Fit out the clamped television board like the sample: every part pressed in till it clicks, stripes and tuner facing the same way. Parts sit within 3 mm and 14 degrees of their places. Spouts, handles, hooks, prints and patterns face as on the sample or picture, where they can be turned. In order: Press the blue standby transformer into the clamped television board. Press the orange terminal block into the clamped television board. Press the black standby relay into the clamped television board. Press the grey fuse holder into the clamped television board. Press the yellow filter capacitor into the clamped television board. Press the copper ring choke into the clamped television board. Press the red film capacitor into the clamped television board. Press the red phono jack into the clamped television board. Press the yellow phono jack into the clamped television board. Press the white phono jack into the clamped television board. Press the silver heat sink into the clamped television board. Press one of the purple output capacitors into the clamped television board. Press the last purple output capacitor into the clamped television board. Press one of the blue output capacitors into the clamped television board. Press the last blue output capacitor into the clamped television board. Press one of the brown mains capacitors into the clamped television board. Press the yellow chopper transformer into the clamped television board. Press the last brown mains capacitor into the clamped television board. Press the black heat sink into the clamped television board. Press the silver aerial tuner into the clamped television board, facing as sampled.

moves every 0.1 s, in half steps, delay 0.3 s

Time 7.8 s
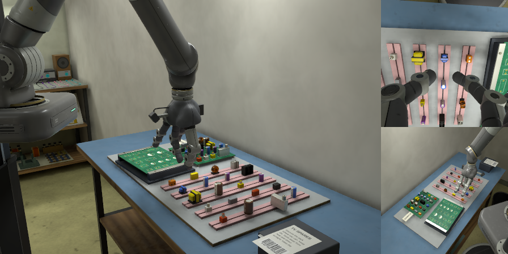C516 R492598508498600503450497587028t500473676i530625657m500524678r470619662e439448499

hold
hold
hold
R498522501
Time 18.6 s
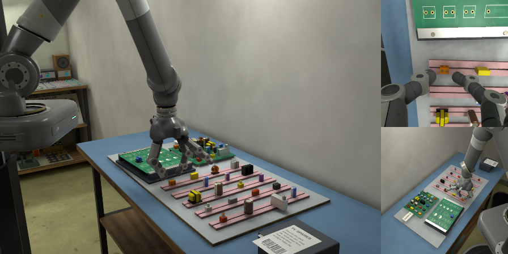C516 R482612522502600501586497551027t500473676i530624657m500524678r470624657e440453522

R499508498
R500504500
R500502500
hold
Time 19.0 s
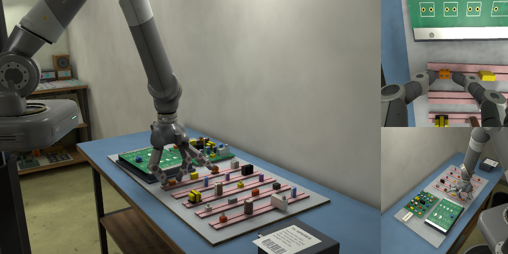C516 R482616522502600501586497551027t500473676i530624657m500524678r470624657e443455522

hold
Rt500506500m500496501
hold
Rt500506500m500495500
Rt500506500m500494500
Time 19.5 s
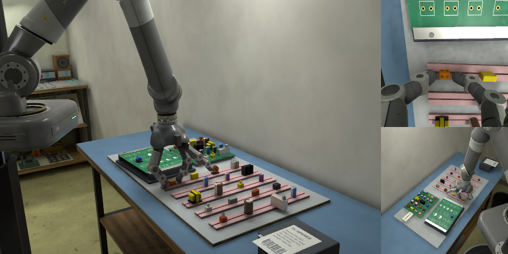C516 R482616522502600501586497551026t500474676i530624657m500523678r470624657e443455522

Rt500506500m500494500
Rt500505498i500500501m500493497
Rt500513494i500496504m500479490r500495504
Rt500521489i500493506m500467482r500493506
